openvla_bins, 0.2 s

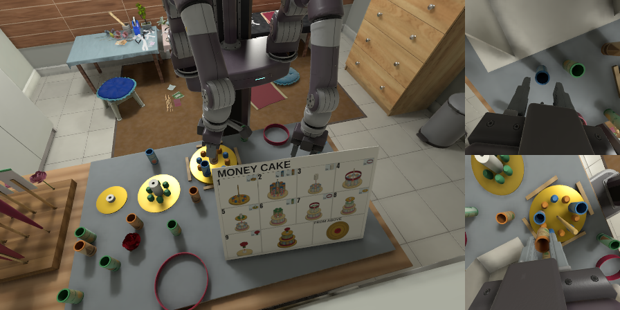R -64 -16 703, -14 56 82, 15 -80 58, 26. L 227 14 743, -4 71 70, -92 -31 26, 44. Base. Camera 725, -3 -59 -81

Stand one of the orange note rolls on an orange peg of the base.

129 130 131 129 128 130 65 128 128 128 128 128 128 119 128 128 128
